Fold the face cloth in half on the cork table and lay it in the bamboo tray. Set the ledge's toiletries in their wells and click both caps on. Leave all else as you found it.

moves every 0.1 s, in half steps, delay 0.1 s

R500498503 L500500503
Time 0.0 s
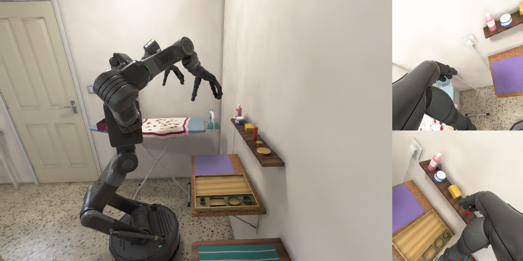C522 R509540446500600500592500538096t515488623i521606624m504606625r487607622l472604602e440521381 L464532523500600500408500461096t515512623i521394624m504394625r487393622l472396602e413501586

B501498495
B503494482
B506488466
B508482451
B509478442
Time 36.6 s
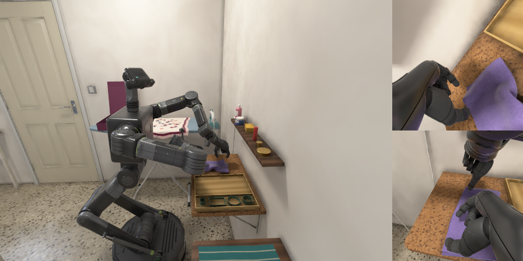C522 R498645503506583556600497493030t515516624i515578626m506544574r490540566l478539559e496595405 L539646499504597522401501515029t515484625i515423626m507456575r490460566l479461559e489563560

R497492480480472492500 L501490479493530504500
R494498480480470492500 L499498477492530506500
R494496480479470494500 L499496477492532506500
R494498480477472492500 L499498477492530503500
R491498480477470492500 L498500476492530503500
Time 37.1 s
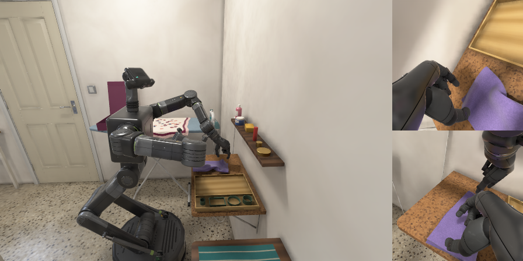C522 R497643497499592539597492521030t515516624i515578626m506544574r490540566l478539559e495584399 L539644493504599515409498542029t515484625i515423626m507456575r490460566l479461559e488564564

R491502478479470494500 L498504473492530506500
R492506476479470494500 L499508472492532506500e504510496
R492512473479472494500 L499512469493532504500e505510491
R489516471480472492500 L499516469492530503500
R488518469480470492500 L500518467492530503500
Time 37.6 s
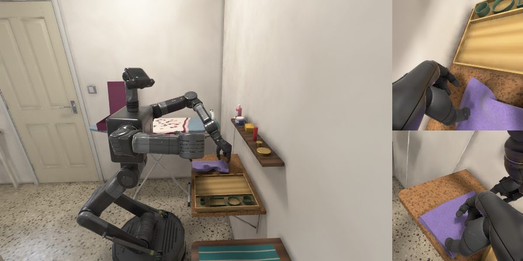C522 R495645490497598519587493548030t515516624i515578626m506544574r490540566l478539559e493574396 L539646485503600506425498566029t515484625i515423626m507456575r490460566l479461559e489566564

R489520471479472494500e496470496 L500520470493528504500
R491516475481476494500 L501516473493524504500
R492512482486482495500 L499512480493520502500
R495506490491490497500 L500504489
R496502499497496500500 L497500497500504500500
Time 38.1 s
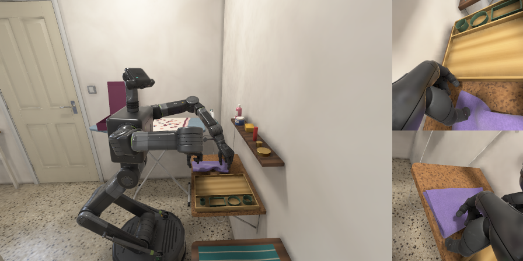C522 R493650482501600502573498568030t515516624i515578626m506544574r490540566l478539559e492568395 L540651477500600499443501582029t515484625i515423626m507456575r490460566l479461559e491574562

R497498500
hold
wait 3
R497498503 L499498501
hold
hold
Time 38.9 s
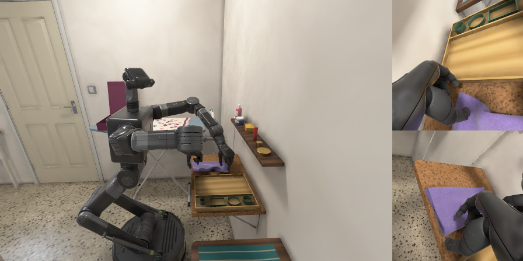C522 R493651482501600501572499569030t515516624i515578626m506544574r490540566l478539559e492568395 L540651477500600499444501583029t515484625i515423626m507456575r490460566l479461559e491575562

hold
R511512500 L496514504
R523524502500498500500 L493530507500498500500e500510500
R521530501 L495536506e500512500
R513530501 L496530504e501516499
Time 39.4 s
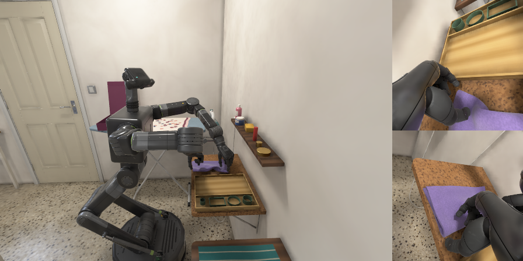C522 R496653482501600500572499570030t515516624i515578626m506544574r490540566l478539559e493570396 L539655478500600499444501583029t515484625i515423626m507456575r490460566l479461559e491577562

R503528500 L497524503e501514499
R500520500 L499514501
R497510500
hold
L499508501
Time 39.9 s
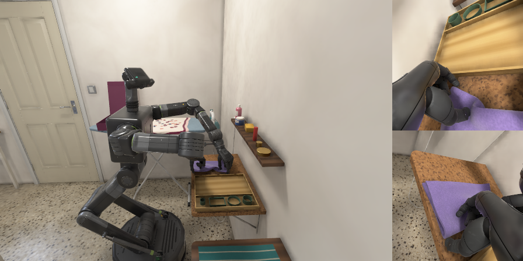C522 R497659483501600501571498570030t515516624i515578625m506544574r490540566l478539559e493575396 L539659478500600499444501583029t515484624i515423626m507456575r490460566l479461559e491579561

Ri500499500
R499504499t500501500 Lt500499500i500502500
Rt500509499i501492499m500500499r500500499l501500499 L497508503t501493499i501507499m500500499l500500499
R500504500t501517497i502484497m500500497r500500497l501500497 Lt500498500i500503500l500500501
Rt501521496i502479496 Lt500494499i500505499l501500500
R497504497m500500497r500500497 Lt501487498i501511498m500500497r500500498l500499498
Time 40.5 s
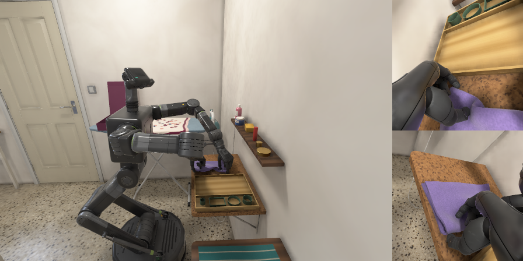C522 R498659483502600501571498570016t516527623i516572624m506544572r490540564l479539557e493575396 L539659478500600500444500583026t515483624i516427625m507456574r490460566l479461559e491579561

Rt500505499i501490498m500500497r500500497l501500498 Lt501482497i501516496r500500497l501500497
Rt500499501i500497500m500500497l500500498 L497506500t502479496i502516496m500500497
Rt500496502i500501501m500500497r500500497l500500498 Lt501479496i501511497m500500497r500500497l501500498
Rt500498501i500499501m500500497r500501497l500500498 L497506497t502482496i501508498m500500497r500500497l501500498
R500502497t500498501i500500501m500500497l500501498 Lm500500497l500500498
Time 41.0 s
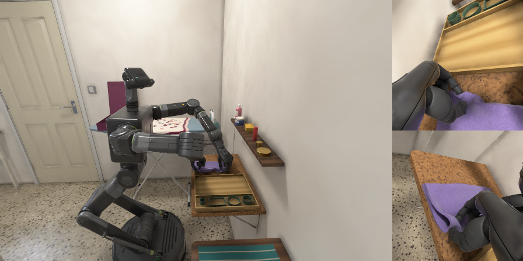C522 R498659483501600501571498570003t516534622i516561623m506544568r490540560l479540554e494575396 L539660479500600500444500583004t515471622i517446621m507456570r490460562l479461556e491579561

Rt500505499i500494499 L497504497t502485497i501505499m500500497r500500497l500500498
Rt500508498i501492498m500501498r500501499l500501499 L497504497i501505499m500500497l500500498
Rt500510497i501490497m500501498r500501499l500501499 Lt502485496i501506498m500500497r500499497l500499498
R500502494t501511497i502488496 L496504496t502485496i501508498m500500497l500499498
R500502494t501510497i502488496m500501499r500501499l500501499 Lt502484495m500499498
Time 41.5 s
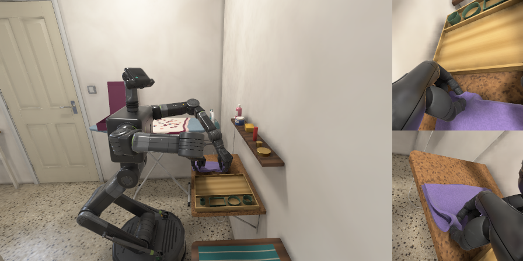C522 R498659483501600501571498570000t516539622i516558623m507544564r490541558l478541552e493575396 L538660479500600500444500583000t515467623i518448621m507456565r491460558l479460553e491579561

Rt501510497i502488496r500501499 L496504496i501508497r499499499l500499499
R501502496t501511496i502487496m500500499 Lt502483495i501509497m500499499r499499499l500499499
Rr499501499 L496504496
Rt501512496i502486495l500500499 Lr500499499l500499499
Lt503482494i502511495
Rt501513495i502486495 L496506496r500499499
hold
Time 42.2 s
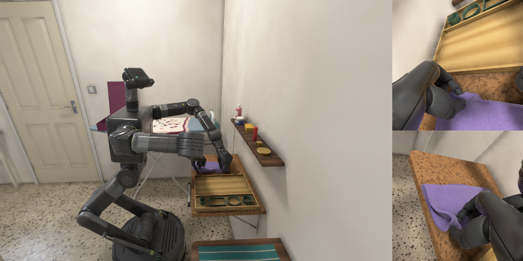C522 R499659483501600501571499570000t516539622i516557624m507545562r489543556l478542551e493575396 L538660479500600500444501583000t514465623i517448623m507455563r490458556l478458551e491578562

hold
Rt501514495
Ri502485494
R498500496 L496502496
R498482496 L496484496
R498462496 L496466496
R499452499 L499454499
R497456500 L497454500
R497472500 L497470500
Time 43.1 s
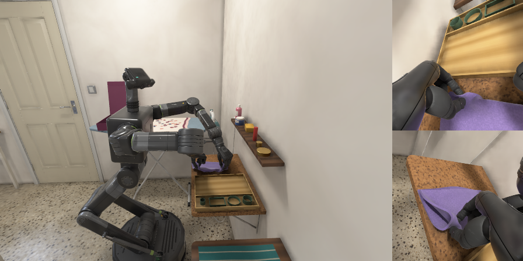C522 R499653482501600501572499570000t516539623i516557624m507545562r489543556l478542551e492569395 L538654478500600499444501583000t514464623i517448623m507455563r490457556l478458551e491576563

hold
hold
R500498500
hold
hold
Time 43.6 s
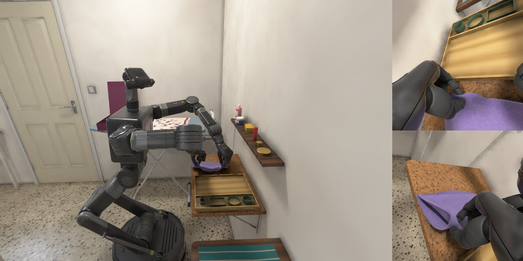C522 R499650482501600501572499570000t516539623i516557624m507545562r489543556l478542551e492566395 L538651478500600499444501583000t514464623i517448623m507455563r490457556l478458551e490574563

hold
hold
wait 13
R506476479 L508476480e505488480
R515452454 L520454458e510480460
R523440431501502499500e445438432 L528438435500496500500
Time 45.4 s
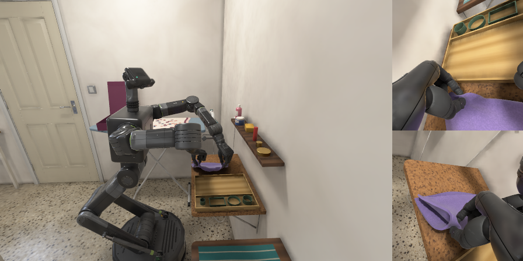C522 R500647480501600500572499570000t516539623i516557624m507545562r489543556l478542551e490565393 L539648476500600499444501583000t514464623i517448623m507455563r490457556l478458551e491573562

R528444417500506500500e435446423 L533442424500488500500
R535456407500510500500e431480413 L538454418500478500500
R534476403500514500500e432526403 L541474418499470499500
R529498401499514501500e435554409 L537500417500470497500
R522516406499512501500e437560421 L528516417500476497500t503483494e505538404
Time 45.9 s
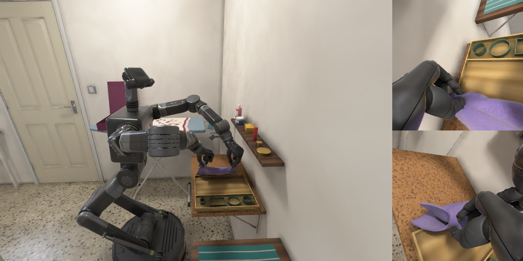C522 R509636456501600501577498564000t516539623i516557624m507545562r489543556l478542551e474558370 L550637455500600499430501571000t514464623i517448623m507455563r490457556l478458551e494568541

R513532416e440556438 L514532423499484499500e504570419
R508542428e445558448 L506544432e498576429
R502552442499502499500 L501554446i502512495e492576438
R499558455 L500558459e488574448
R498554470 L499554472e486566459
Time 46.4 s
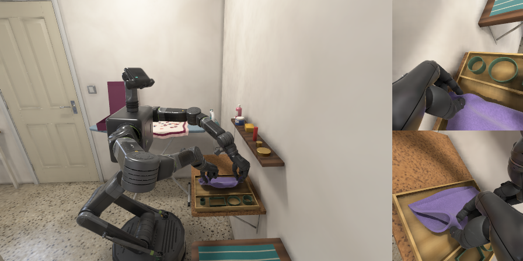C522 R512648435501600501580499560000t515539623i516557624m507545562r489543556l478542551e459573354 L553648436500600499424501565000t514464623i517448623m507455563r490457556l478458551e494583520

R498546482 L499546483e488552469
R497526492t501507497i502492497m500500502r500500502l501500501 L498526493t503490497i501504498m500500502r500501502l500501501e492530482
R497510497500500500500t500494501i500505501m500499504r500499504l501498505 Lt502503500i499491502m500501504r500501504l501501503
R499498501t500484502i499514502m500499509r501498508l501498506 Lt501513501i498481502m499501510r500502508l501502507
Rt499483502i498516502m500499506l501498507 L497498503500500500500t501515501i498480502m499501506r500501505l500502505
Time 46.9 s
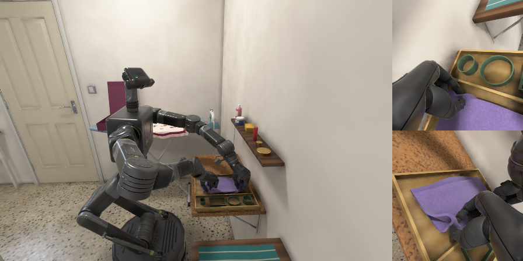C522 R512656431501600501580499560000t516536623i517558624m507544565r490542559l478541553e457578353 L553656433500600499424501565000t514465623i517444624m507456565r490459558l478459553e492594514

Ri499512501 Ll500501502
Rt500495500i499507500m500500502r500500502 Lt500507500i499495500m500500502r500500502l500500502
Ri499504500r500500502l500500501 Lt501504500
Ri499503500m500500504 Li500501500r500500502
Lm500500502r500500502l500500502
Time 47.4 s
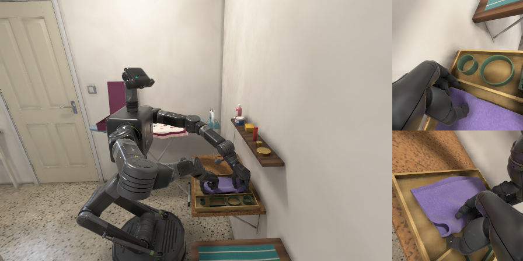C522 R512656431501600501580499560022t515522624i515574626m507543572r490541565l479539559e457578353 L553656433500600499424501565022t515479624i515427625m506457572r490460564l478460558e492594514

Ri500501499 Lt500496500i501503500
Ri500500499 Lt500488498i501510498m500500499r500500499l501500499
Ri501499500 Lt501481496i502516496m500500497r500500497l501500497
Rt500505500i501496500 Lt501483496i501515496
Rt501512498i502488499m500500497r500500498l500500498 Lt501492499i501506499m500500497r500500497l501500497
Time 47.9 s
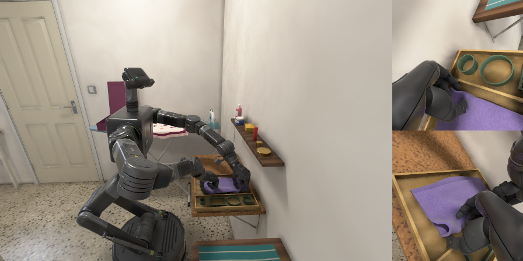C522 R512656431501600501580499560022t515522624i515574625m507543574r490541566l479539559e457578353 L553656433500600499424501565003t516466622i517439623m506457571r490460563l479460557e492594514

Rt501519496i502482496r500500497 Lt500501501i500498501m500500497r500500497
R497494503t501514497m500500497l501500497 L496494502t499504502i499496502m500500497l500500498
R496476504t500506499i500494499m500500497r500500497 L494476503i499496502m500500497r500500497l500500498
R493458507t499498501i499502501m500500497r500500497l501501498 L493456507t500503502m500499498r500499498l500499498e506492514
R492450509t499496501i499504502m500500497l500500498 L493448510t500503501i499498501m500499500r500499500l500499500
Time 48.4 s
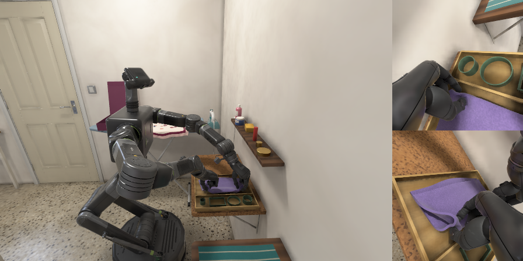C522 R511653432501600501580499560000t516538622i517558623m507543570r491541562l479539556e456577353 L553654433500600499424501565003t515466623i516438624m506457567r490460559l479460554e492593515

R493456507t499497501m500500497r499500497l500500498 L492458509t500508501i499495501m500500508r500500507l500501506
R496474504t500497501m500501498r499501498l500501498 L496472504t499511501i499491501
Ri500502501m500501500r499501500l500501500 Lt500510501
Rt500489501i499508501m499500504r500500504l500499503
R499498501t500488501i499510501l500499503 Lt500502500
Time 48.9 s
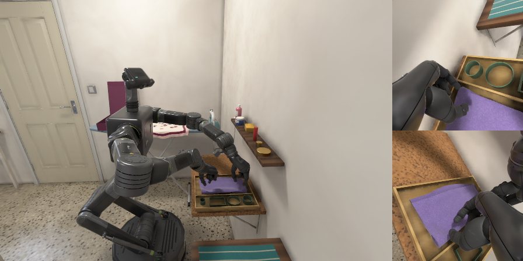C522 R511646432501600501580499560006t515533623i516563625m507544567r490541560l479541554e454574352 L552646434500600499424501565019t515477625i515429625m506457574r490460566l479461560e493591518

hold
Rm500500502r500500502l500500502
Rt500499500i500501500m500500502r500500502
Rm500500502r500500502 B500499500
Rm500500502r500500502l501500502 B500493500
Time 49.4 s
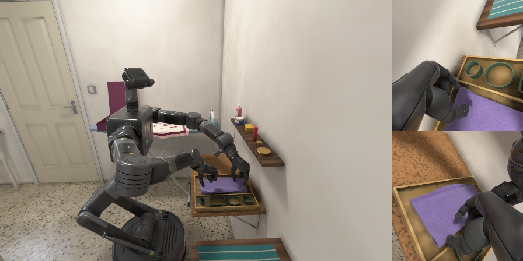C522 R511646432501600501580499560021t515522624i515572625m506543572r490540565l478539558e454574352 L552646434500600499424501565020t515478624i515428625m506457574r490460566l479461560e493591518

Rm500500502 B500483500
B500471500
B501461501
B501454501
B500451500
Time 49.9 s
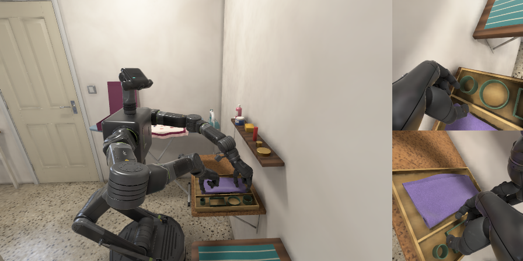C522 R511646419501600500580499560021t515522624i515572625m506543574r490540566l479539560e455574340 L553646420500600499424501564020t515478624i515428625m506457574r490460566l479461560e494591506

B500450500
R496496504 L496496504 B501455501
B501462501
B500472500
B500484500
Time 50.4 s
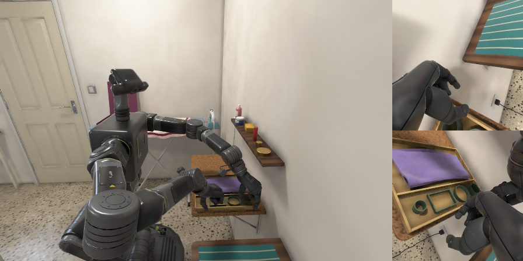C522 R512646394501600501580499560021t515522624i515572625m506543574r490540566l479539560e457574315 L554647395500600499423501564020t515478624i515428625m506457574r490460566l479461560e495591482

hold
hold
hold
hold
hold
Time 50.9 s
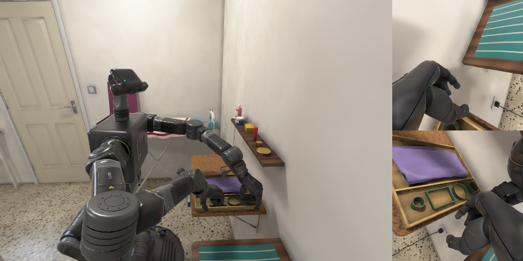C522 R512646393501600500580499560021t515522624i515572625m506543574r490540566l479539560e457574311 L554646394500600498423501564020t515478624i515428625m506457574r490460566l479461560e495591478

hold
hold
hold
hold
hold
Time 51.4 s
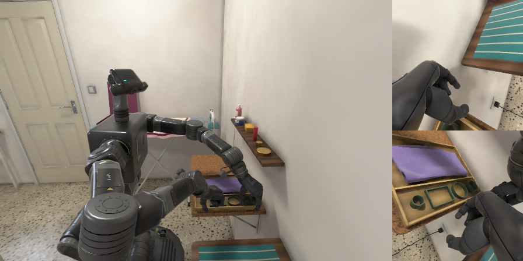C522 R512646392501600501580499560021t515522624i515572625m506543574r490540566l479539560e457574311 L554647393500600499423501564020t515478624i515428625m506457574r490460566l479461560e495591477

hold
Re494512495
Re491526492
Re490534490
Re490536493
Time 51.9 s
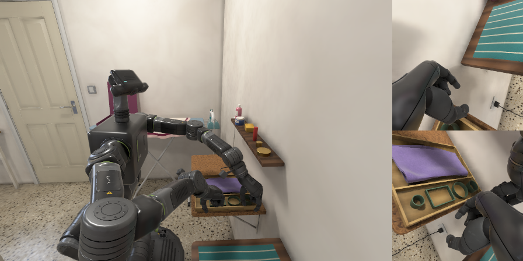C522 R512646392501600501580499560021t515522624i515572625m506543574r490540566l479539560e456577311 L554647393500600499423501564020t515478624i515428625m506457574r490460566l479461560e495591478

Re490534493
Re493536499
Re493538499
Re491530497
Re493528499
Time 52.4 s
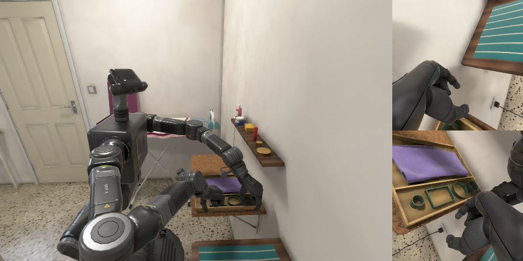C522 R512646392501600501580499560021t515522624i515572625m506543574r490540566l479539560e454586309 L554647393500600499423501564020t515478624i515428625m506457574r490460566l479461560e495591477

Re493530499
Re492534500
Re493532502
R497498497503500497500e483526498 L493494504503500497500t500504500i500497500
R490498485511500491500 L478484512511502491500t500509500i500492500e503492514
